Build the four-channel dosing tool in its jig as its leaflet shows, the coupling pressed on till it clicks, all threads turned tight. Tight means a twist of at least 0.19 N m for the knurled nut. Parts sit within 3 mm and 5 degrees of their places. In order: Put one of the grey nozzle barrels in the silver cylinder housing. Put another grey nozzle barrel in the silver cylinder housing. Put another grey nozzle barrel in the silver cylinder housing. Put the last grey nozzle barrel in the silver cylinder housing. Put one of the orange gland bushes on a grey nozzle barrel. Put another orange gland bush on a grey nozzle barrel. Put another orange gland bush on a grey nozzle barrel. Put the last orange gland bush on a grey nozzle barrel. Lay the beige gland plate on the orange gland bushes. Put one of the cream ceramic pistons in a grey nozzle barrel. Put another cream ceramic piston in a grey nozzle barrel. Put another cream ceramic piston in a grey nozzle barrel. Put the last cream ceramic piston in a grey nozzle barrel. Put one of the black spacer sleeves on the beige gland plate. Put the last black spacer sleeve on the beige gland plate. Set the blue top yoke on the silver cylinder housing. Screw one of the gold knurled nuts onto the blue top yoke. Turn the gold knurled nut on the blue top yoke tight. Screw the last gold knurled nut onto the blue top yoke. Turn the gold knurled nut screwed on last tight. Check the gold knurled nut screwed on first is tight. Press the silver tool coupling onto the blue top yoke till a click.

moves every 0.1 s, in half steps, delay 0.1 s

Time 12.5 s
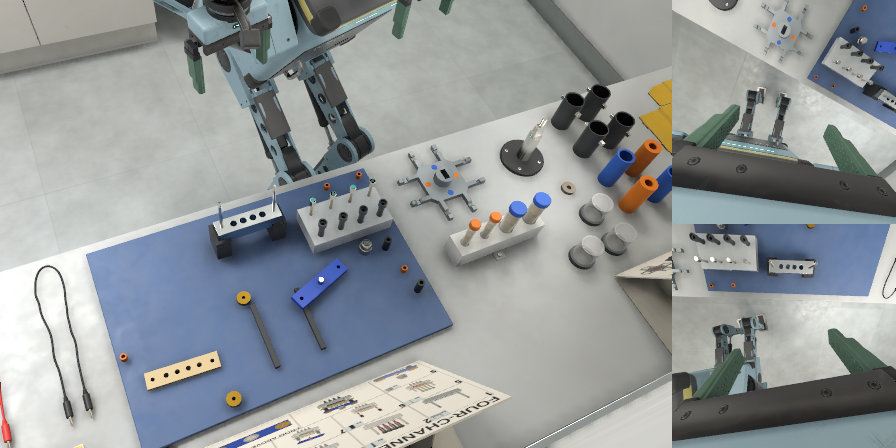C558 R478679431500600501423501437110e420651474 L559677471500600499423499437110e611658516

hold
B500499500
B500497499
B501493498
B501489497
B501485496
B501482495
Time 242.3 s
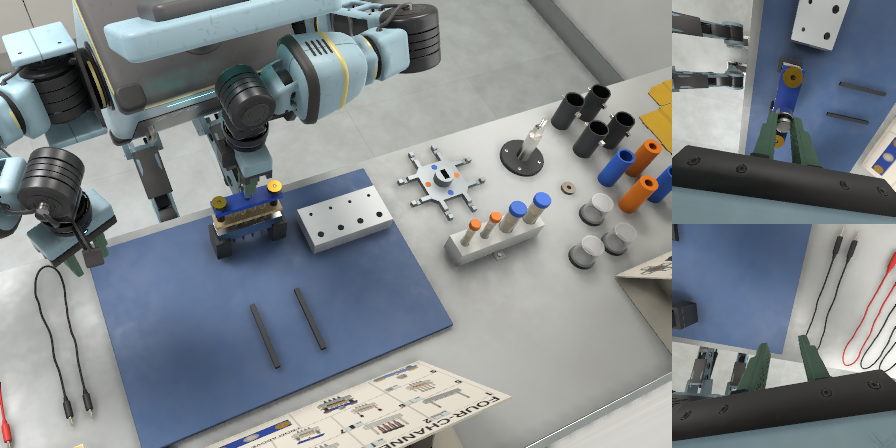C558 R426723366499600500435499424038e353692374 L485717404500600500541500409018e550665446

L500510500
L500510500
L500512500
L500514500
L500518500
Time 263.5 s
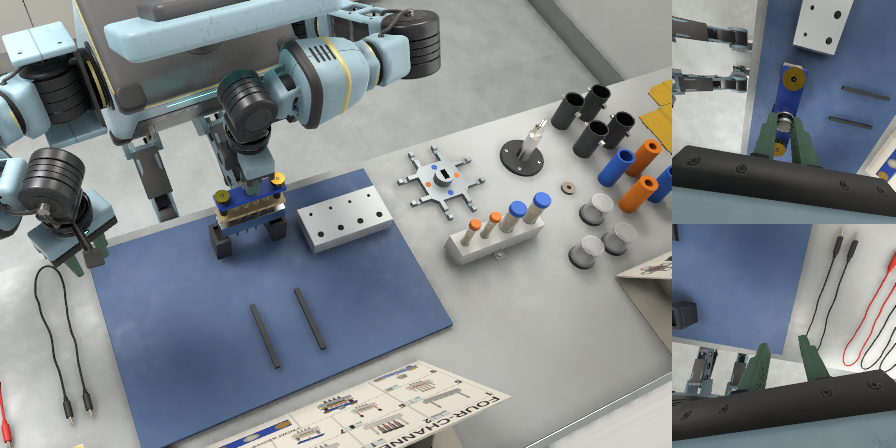C558 R426723366499600500435499424038e353692374 L486717405499600503541503409018e551667445

L495498497497502501500
L491500495
L492500498497502501500
hold
hold
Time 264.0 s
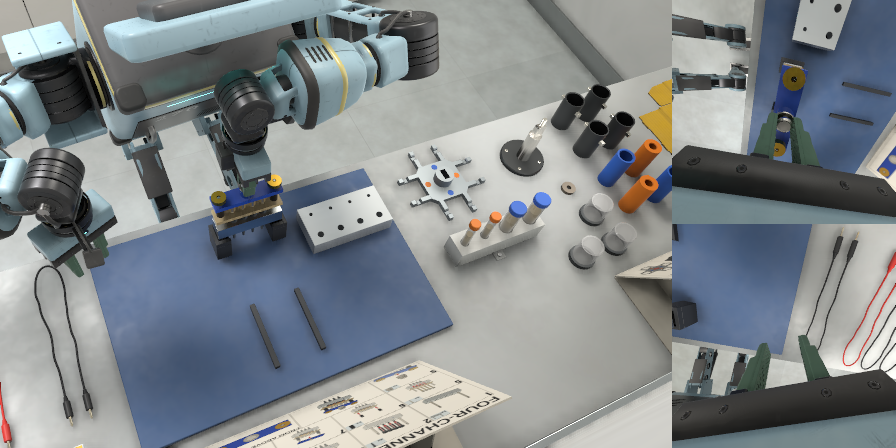C558 R426723366499600500435499424038e353692374 L485718404499600502540502408018e550667445

L500498500
hold
hold
hold
hold
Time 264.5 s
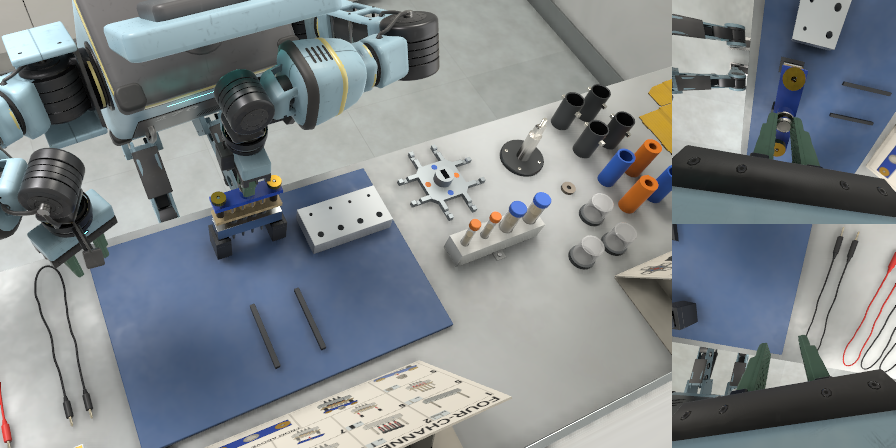C558 R426723366499600500435499424038e353692374 L485718404499600502540502408018e550667445

hold
L502498501
L502502501
L500506500
L500508500
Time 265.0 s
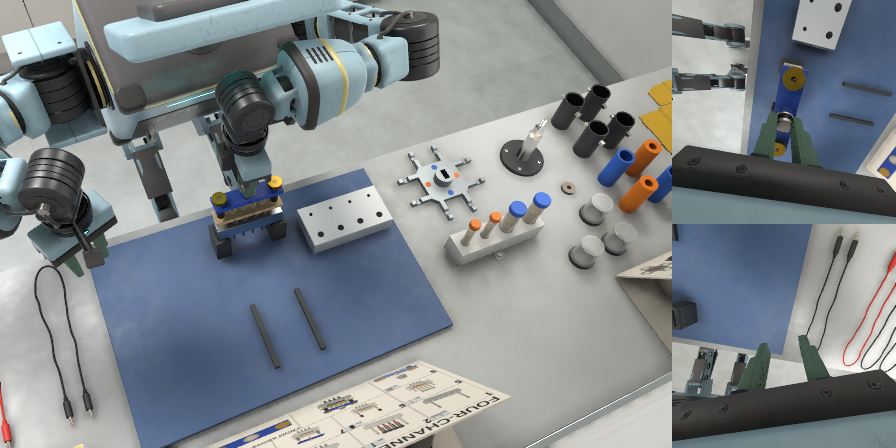C558 R426723366499600500435499424038e353692374 L485719404499600501540502408018e551667445

L499510502
L500510500
L500508500
L500504500
hold
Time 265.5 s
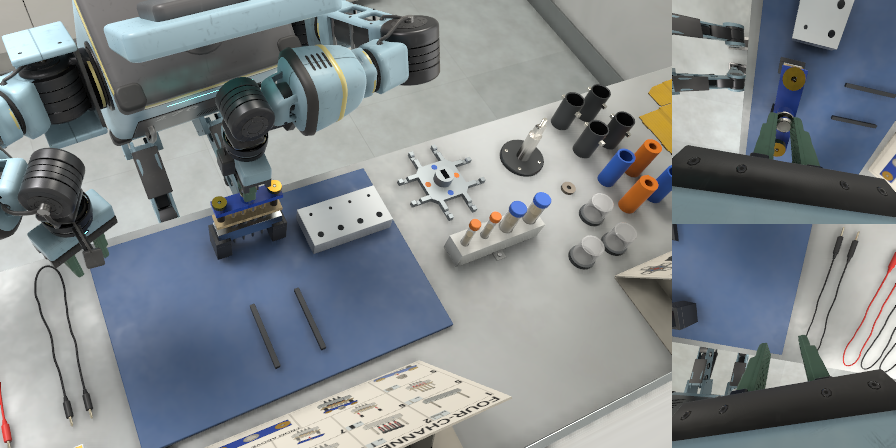C558 R426723366499600500435499424038e353692374 L485722404499600501540502408018e551669444

hold
L499504502500500500540
L499504502500500500540
L500506500500500500536
L501506498
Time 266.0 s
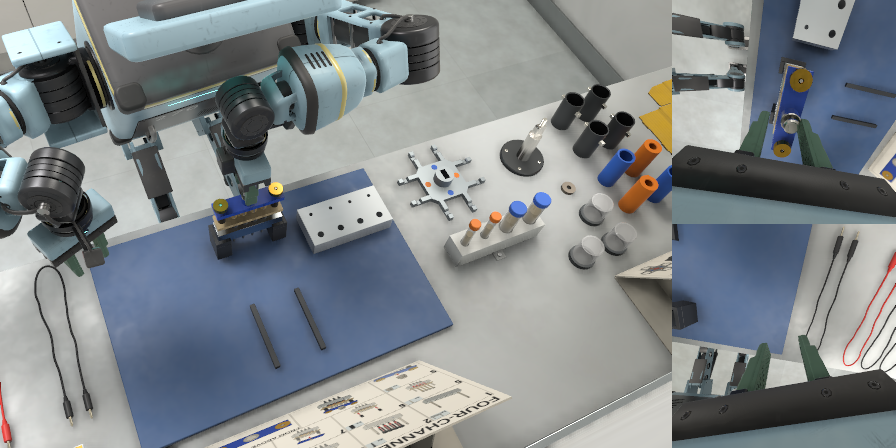C558 R426723366499600500435499424038e353692374 L485722405499600501540502408045e551669444

hold
hold
L512496504
L531488510
L559486517
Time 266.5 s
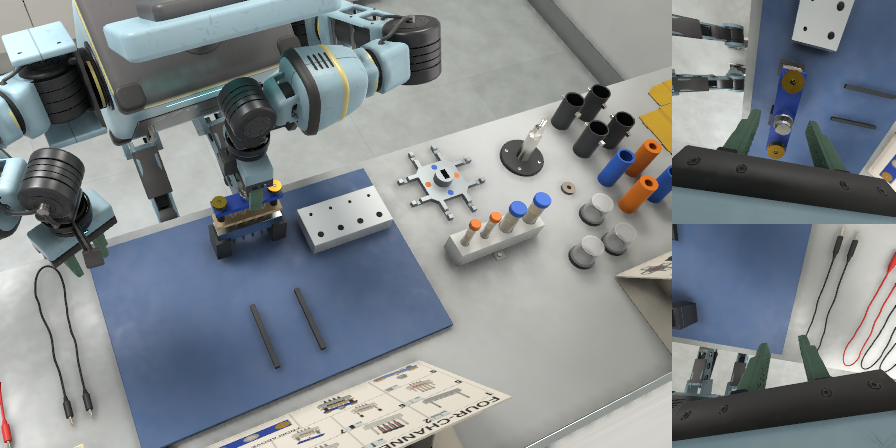C558 R426723366499600500435499424038e353692374 L487722405499600501540502408060e552669444

L584492524e562504553
L602500529e572512565
L608502532498500499500e573518572
L608506532e567522574
L608506532e561524577
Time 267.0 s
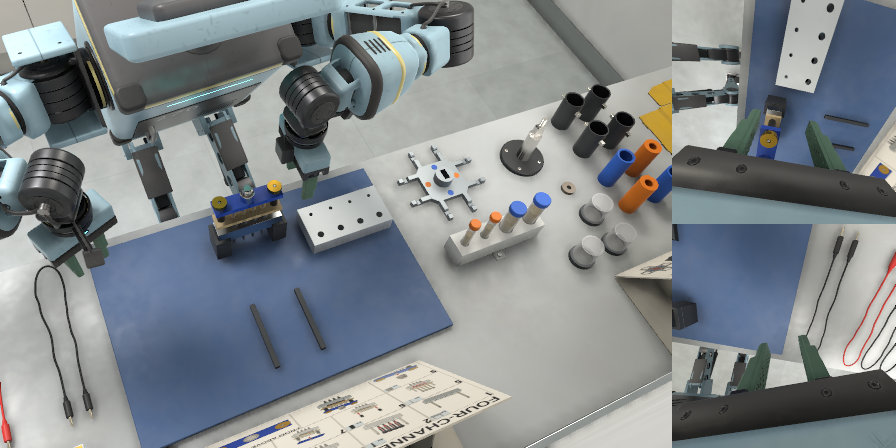C558 R426723366499600500435499424038e353692374 L511721412499600500540501408060e568672459

L608506532e554526578
L608506532501498498500
L606506531
L606506531
L592504528
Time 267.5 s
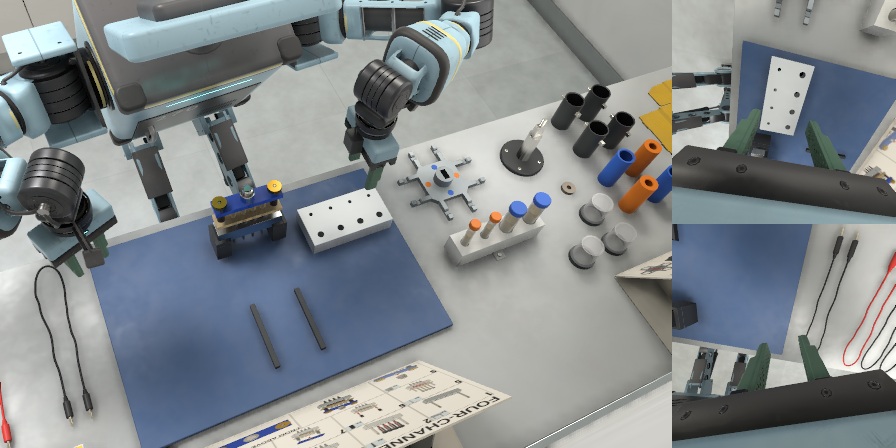C558 R426723366499600500435499424038e353692374 L540723420499600500541500409060e583679480

L568504520e515512549
L541502513
L518500505
hold
hold
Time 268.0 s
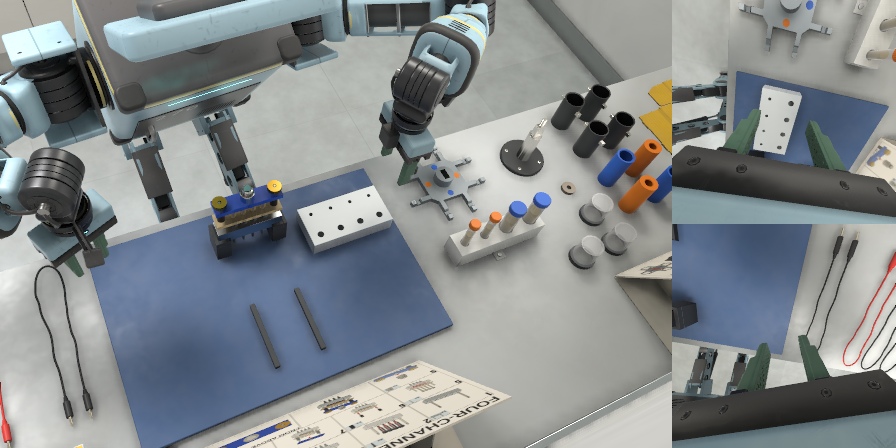C558 R426723366499600500435499424038e353692374 L553723424499600500540500409060e587683491

hold
hold
hold
hold
hold
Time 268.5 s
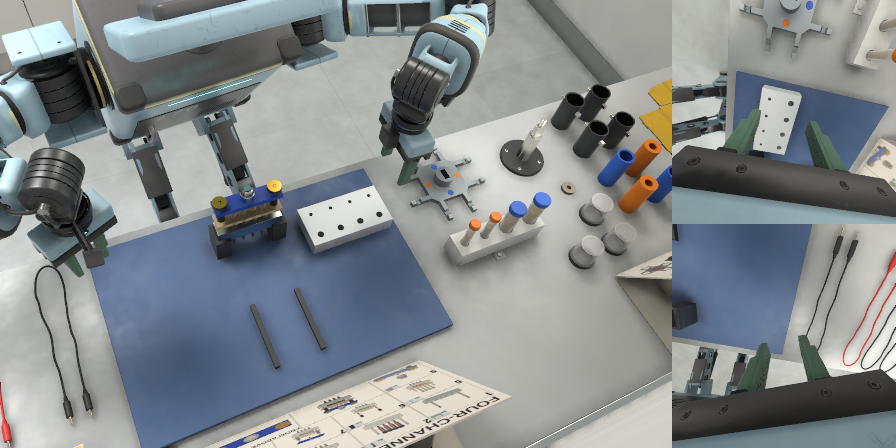C558 R426723366499600500435499424038e353692374 L553723424499600500541500409060e587683491

hold
hold
hold
hold
hold
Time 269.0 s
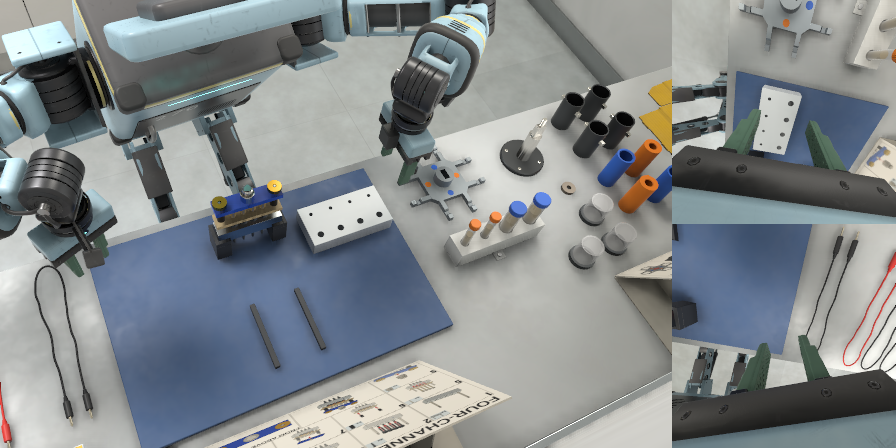C558 R426723366499600500435499424038e353692374 L553723424499600500541500409060e587683491

done
